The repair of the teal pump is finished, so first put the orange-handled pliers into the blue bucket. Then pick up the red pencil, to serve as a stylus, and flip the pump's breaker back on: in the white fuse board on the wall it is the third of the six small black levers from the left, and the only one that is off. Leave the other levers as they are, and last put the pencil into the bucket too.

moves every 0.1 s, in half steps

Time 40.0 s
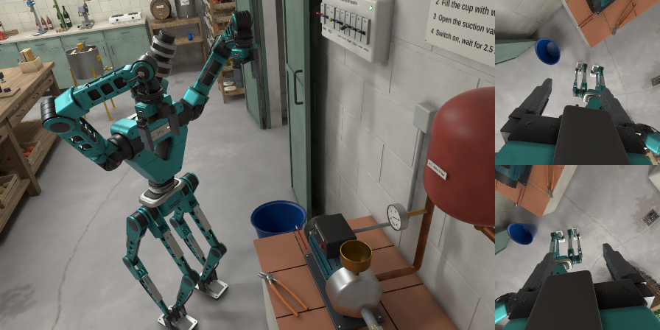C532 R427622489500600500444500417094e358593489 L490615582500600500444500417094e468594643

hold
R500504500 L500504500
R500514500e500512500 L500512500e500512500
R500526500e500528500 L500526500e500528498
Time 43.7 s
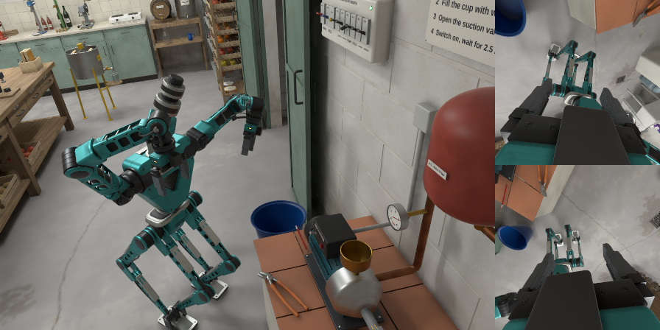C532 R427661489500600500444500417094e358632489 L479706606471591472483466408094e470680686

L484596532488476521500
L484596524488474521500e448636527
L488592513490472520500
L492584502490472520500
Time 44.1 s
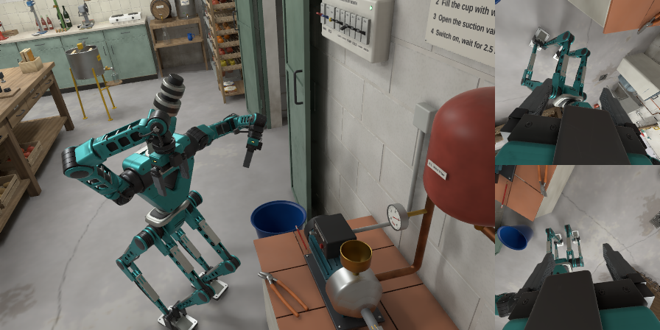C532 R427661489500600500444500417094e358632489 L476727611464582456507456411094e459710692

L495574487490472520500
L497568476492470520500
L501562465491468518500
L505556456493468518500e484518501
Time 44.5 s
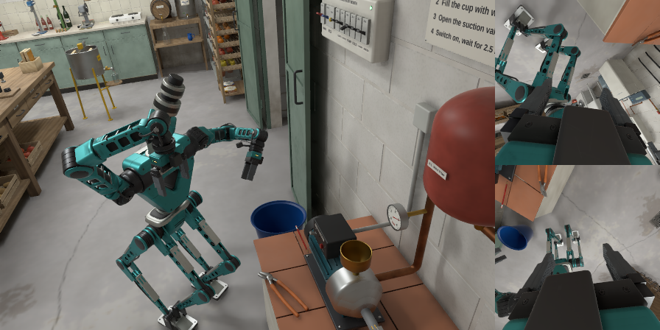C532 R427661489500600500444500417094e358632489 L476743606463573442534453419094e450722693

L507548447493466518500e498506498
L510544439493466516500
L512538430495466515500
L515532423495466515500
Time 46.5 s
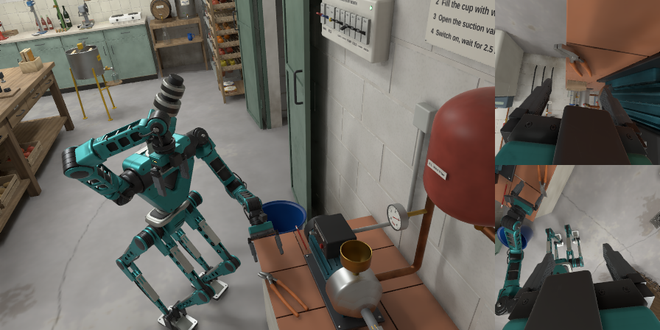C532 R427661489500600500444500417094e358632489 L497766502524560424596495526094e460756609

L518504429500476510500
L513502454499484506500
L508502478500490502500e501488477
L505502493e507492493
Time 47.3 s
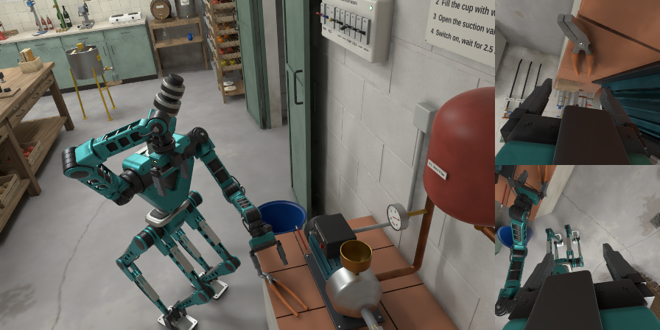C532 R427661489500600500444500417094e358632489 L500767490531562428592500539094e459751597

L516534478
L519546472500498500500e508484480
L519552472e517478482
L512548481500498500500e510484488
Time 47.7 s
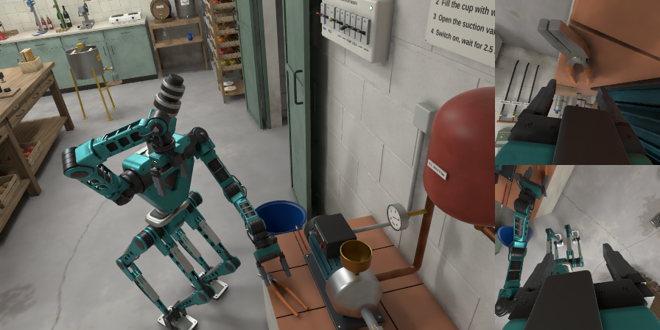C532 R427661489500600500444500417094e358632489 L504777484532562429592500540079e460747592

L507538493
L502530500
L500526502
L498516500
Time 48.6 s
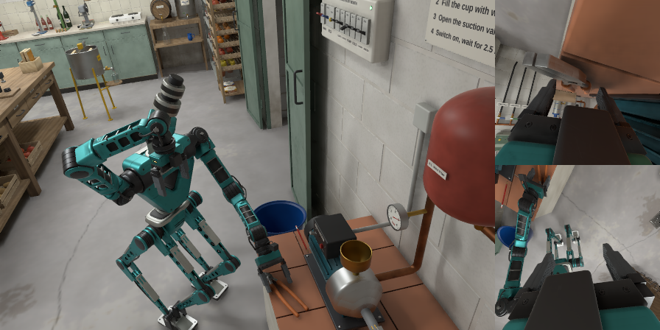C532 R427661489500600500444500417094e358632489 L504784484532562429591500541075e460747591

L500500500500500500460
L500500500500500500460
L500500500500500500460
L502500502500500500460
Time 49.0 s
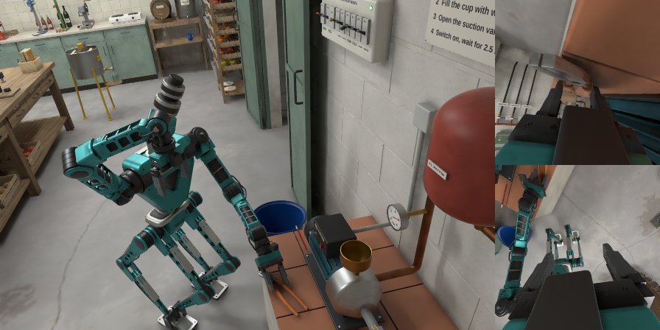C532 R427661489500600500444500417094e358632489 L504784484532562429591500541053e460747591

L502500500500500500490
L502500500500500500490
L500500500500500500490
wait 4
L509500504500490500500e516492507
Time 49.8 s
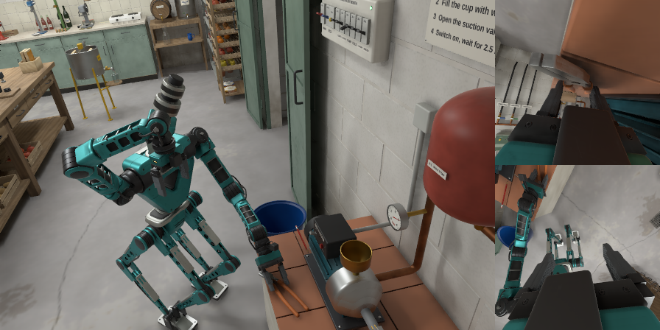C532 R427661489500600500444500417094e358632489 L504784484532563429591500540052e460747591

L518500509500482500500e542476514
L523500512500480500500e560460514
L523498514500480500500e557452509
L517480511e541464510
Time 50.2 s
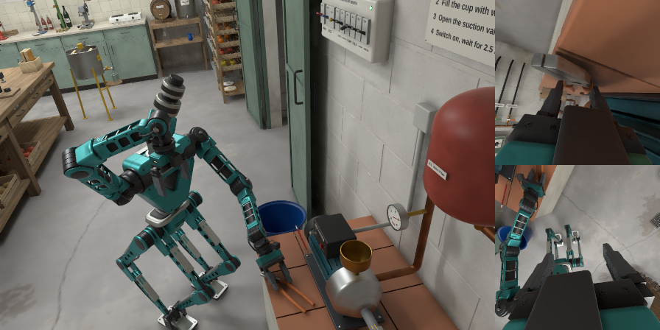C532 R427661489500600500444500417094e358632489 L508784485541562433586500552052e471739593

L506454509498496500500e528478515
L495428515
L492412530500500500500
L494412550504504499500
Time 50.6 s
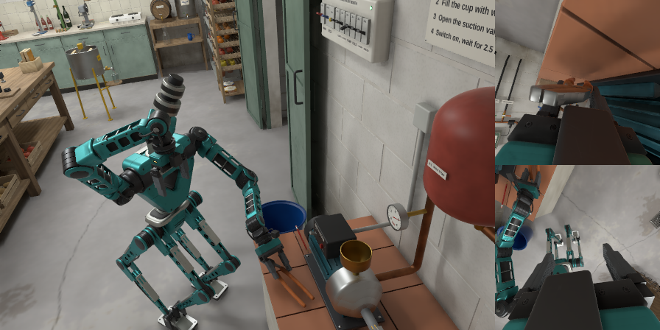C532 R427661489500600500444500417094e358632489 L508770490543563435583500555051e477735599

L496418568508508498500
L496438587514512497500
L496458599520516496500
L499476604524518497500
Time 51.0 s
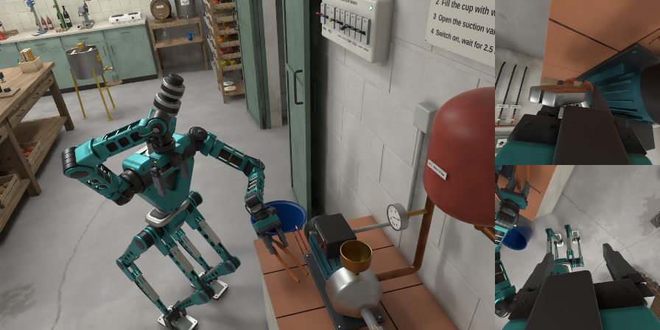C532 R427661489500600500444500417094e358632489 L507757509538569439588493547051e486730615

L500486608526520497500
L500490610526520497500
L501490612528520498500
L501490612528520498500
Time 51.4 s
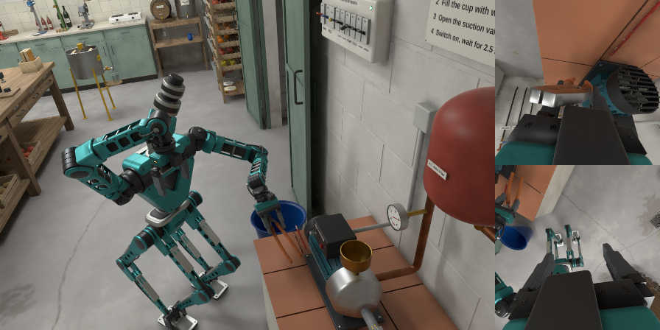C532 R427661489500600500444500417094e358632489 L506755534531581449594484531051e491723634

L501490612528522496500
L501490614528522496500
L501492614526520497500
L501498614526520497500
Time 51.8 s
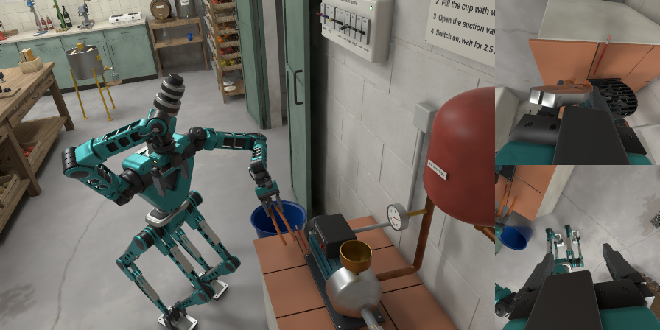C532 R427661489500600500444500417094e358632489 L506753559525589462597478512051e490715652

L503504614526520497500
L503510614524518497500
L501516614522516497500
L503522612522516497500
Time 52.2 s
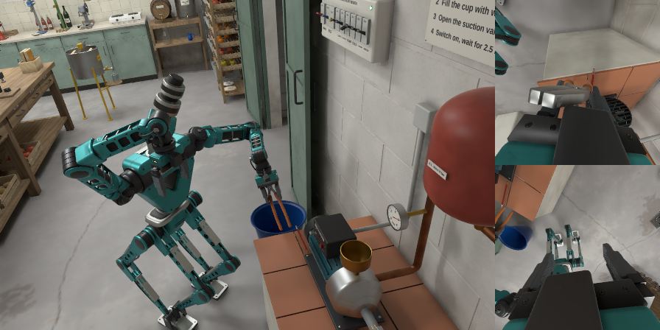C532 R427661489500600500444500417094e358632489 L506755584523594476597475494051e484707670

L504526607520516498500
L503532605518514498500
L502540606518510498500
L503546602516510499500
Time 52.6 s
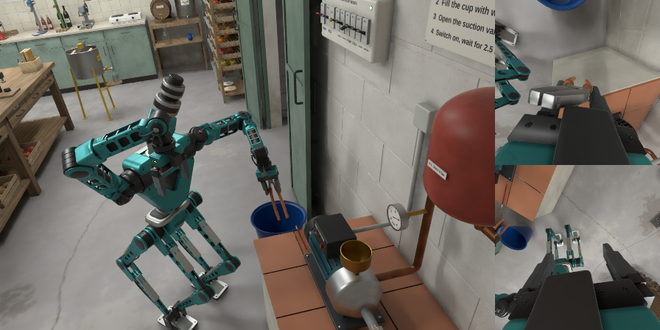C532 R427661489500600500444500417094e358632489 L507763608522597488595476481051e473699684

L503550595512510500500
L503556593510506500500
L503562591510506498500
L502566587508504498500
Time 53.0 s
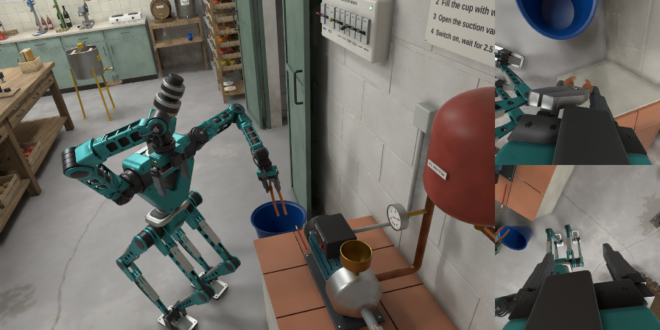C532 R427661489500600500444500417094e358632489 L507776629522597494594477473051e465691691

L503570583506502499500
L502572577504502499500
L501574573504504501500
L501578573504504501500
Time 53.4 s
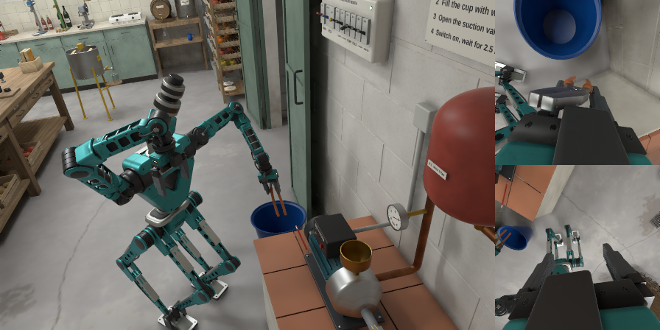C532 R427661489500600500444500417094e358632489 L507793646522598497593478470051e464690692

L500580569506504499500
L500582567508504498500
L499586564508504498500
L498590558510506498500
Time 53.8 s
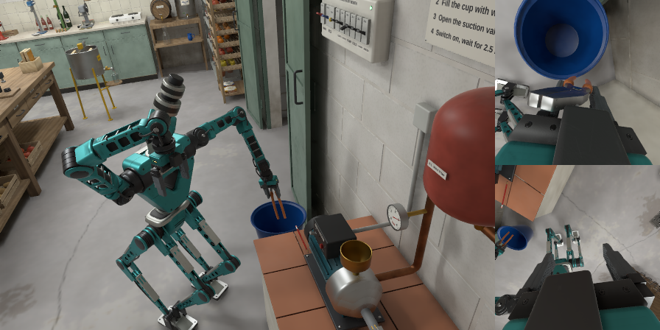C532 R427661489500600500444500417094e358632489 L507812661522597501592479466051e467697690

L494592552512508500500
L493594546514508499500e517568472
L494598538516510499500e517576464
L492598522518514498500e511586457
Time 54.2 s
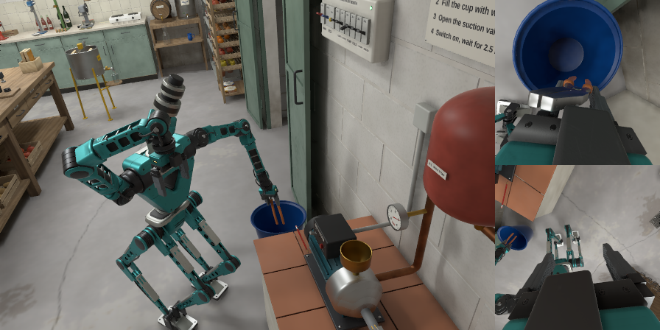C532 R427661489500600500444500417094e358632489 L506834672523597509589483457051e470713683

L488600511522516497500e502596449
L485602499524516497500
L484602491524518497500
L485594487524516497500
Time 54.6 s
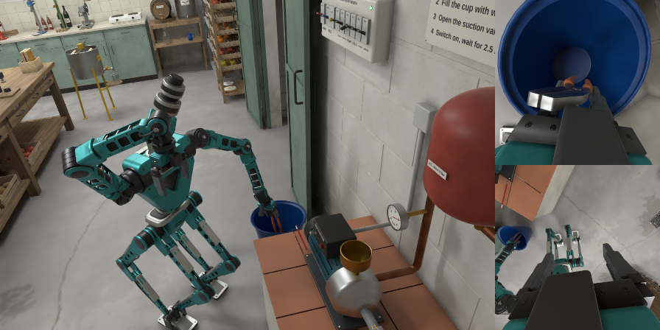C532 R427661489500600500444500417094e358632489 L503855673526594520583489445051e469736670

L487584486524516497500
L489566488520512498500
L492548491514508497500
L497526495
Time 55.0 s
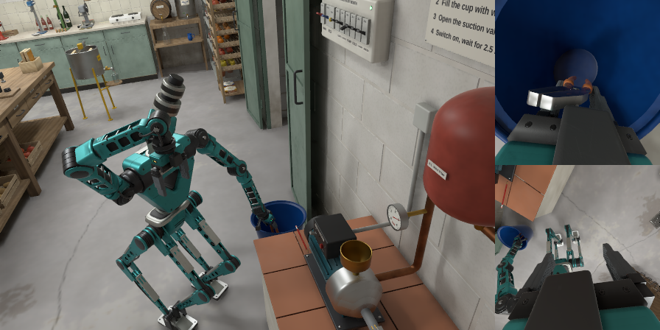C532 R427661489500600500444500417094e358632489 L500873670530590532576498435051e460754651

L500508498504502499500
hold
hold
L502500500500500498523
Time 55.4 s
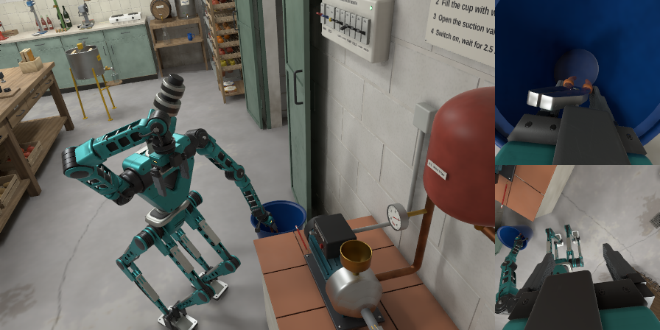C532 R427661489500600500444500417094e358632489 L500874670531589533575499434051e458756648

hold
hold
hold
hold
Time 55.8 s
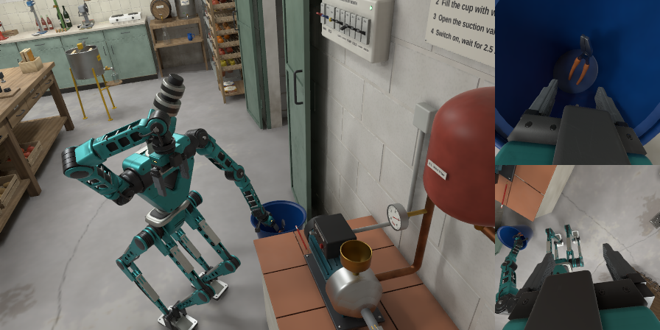C532 R427661489500600500444500417094e358632489 L500874670531589533575498434074e458756648

hold
hold
hold
hold
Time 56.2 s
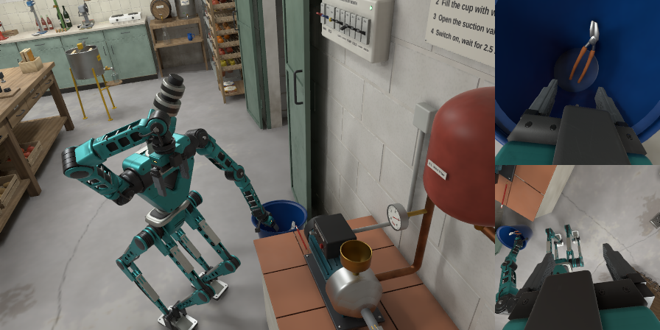C532 R427661489500600500444500417094e358632489 L500874670531589533575498434074e458756648

L509482492495496503476
L517462484487492505500
L528438478479488506500
L534422466473486508500
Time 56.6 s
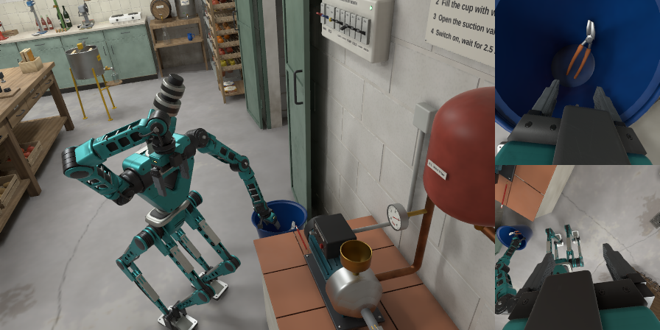C532 R427661489500600500444500417094e358632489 L504867667527593526579494439064e467746658

L536414458471484508500
L535414450469484510500
L531416443469484510500
L527418433467482509500
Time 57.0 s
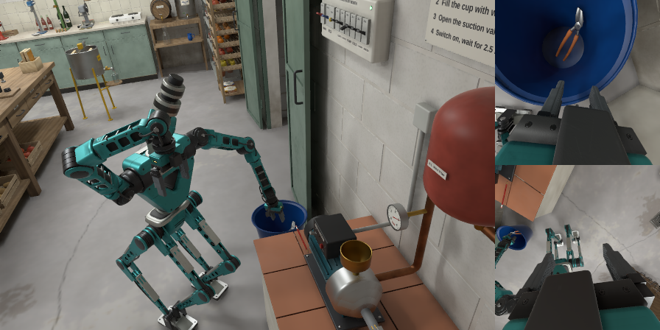C532 R427661489500600500444500417094e358632489 L512848656519598508586487451050e475728670

L521420426467482509500e517440523
L521422422469484510500e512450518
L518426419469484510500
L515428415467484509500
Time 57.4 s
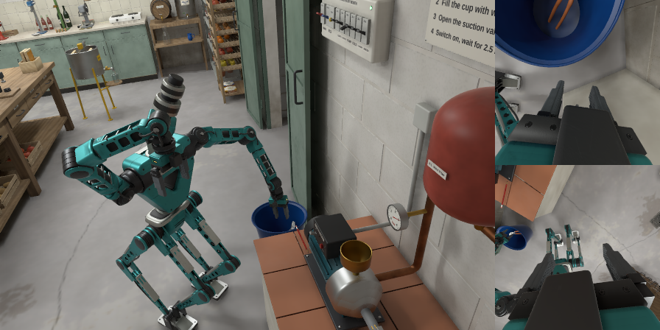C532 R427661489500600500444500417094e358632489 L516830639513598486593483466050e477717675

L513428414469484508500
L513430414469484510500
L515430413469484510500
L513430414469484508500
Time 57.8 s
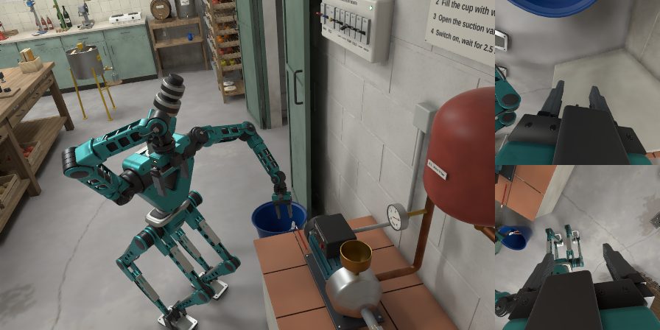C532 R427661489500600500444500417094e358632489 L520815620509593465597484482050e477712677

L512430412469484508500
L514430411471484508500
L514432411471484510500
L514434411469484510500
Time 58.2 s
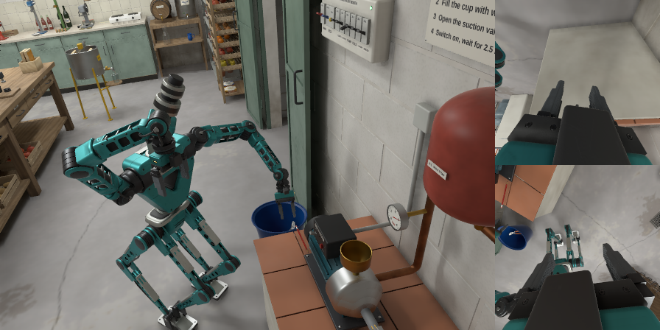C532 R427661489500600500444500417094e358632489 L523799600509583446599488498050e478711676

L513436407469484508500
L514438409471484508500
L517440413473484508500
L514444418475486507500
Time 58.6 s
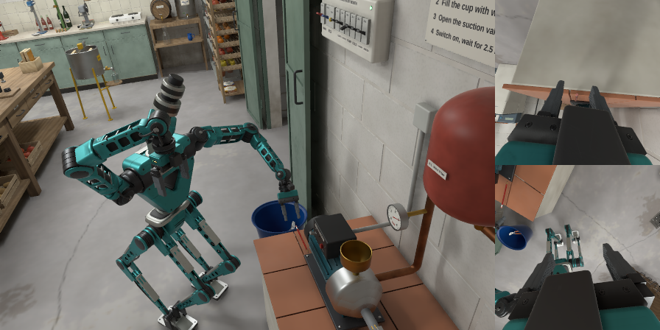C532 R427661489500600500444500417094e358632489 L526785580512570430599495512050e481713672

L510458439480490504500
L506474462488494502500
L504486479492496502500
L502494491
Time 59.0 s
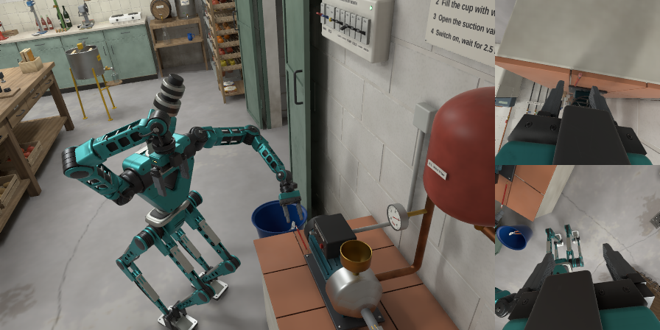C532 R427661489500600500444500417094e358632489 L528778570515562423598500519050e483714668

hold
hold
L504510489500500500480e508500488
L508520480500498500500
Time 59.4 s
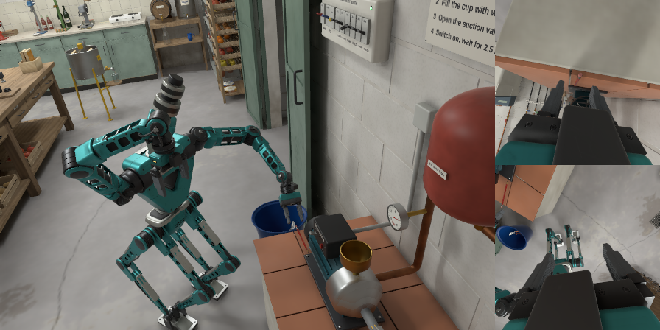C532 R427661489500600500444500417094e358632489 L529780568515562423598500519050e483714667

L508528478
L505532485
L504530491
L502522498
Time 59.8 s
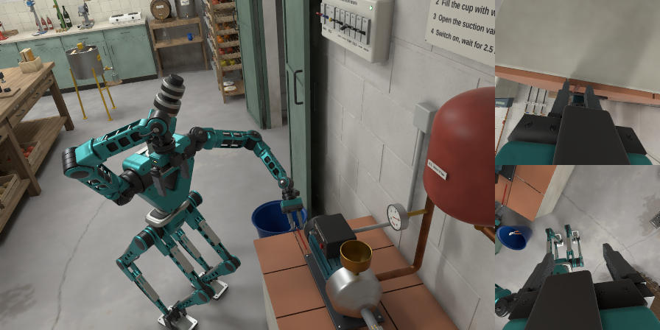C532 R427661489500600500444500417094e358632489 L530786566515562423598500519030e485719662

L500512502
hold
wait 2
L500500500500500500470
hold
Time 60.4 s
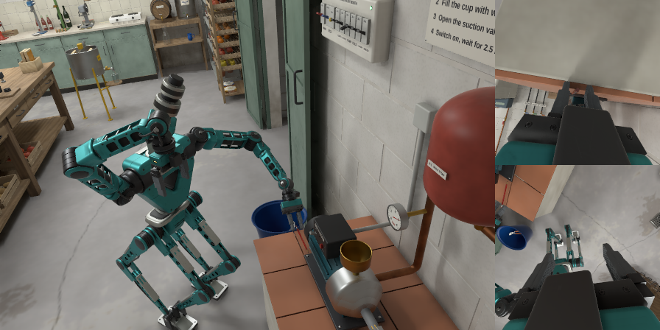C532 R427661489500600500444500417094e358632489 L530787566515562423598500520027e484720662

hold
hold
hold
hold
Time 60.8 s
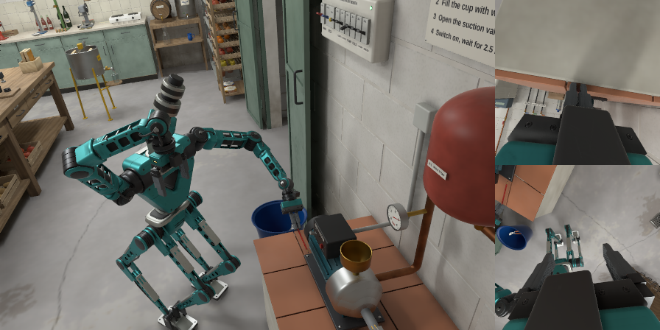C532 R427661489500600500444500417094e358632489 L530787566515562423598500520007e484720662

hold
hold
L498482509
L496460521
L495438536
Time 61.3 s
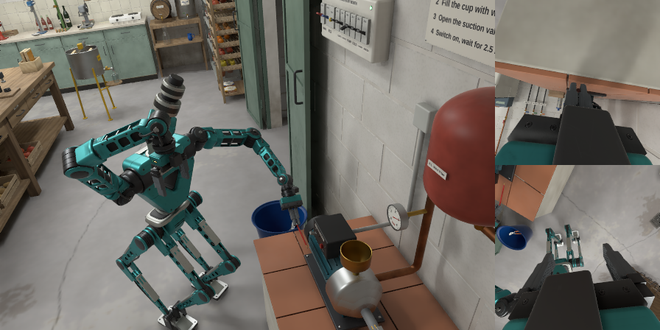C532 R427661489500600500444500417094e358632489 L530781569516562423598500520006e484717665

L491424547
L492414551502498498500
L498408549505496493500
L505406546507494486500
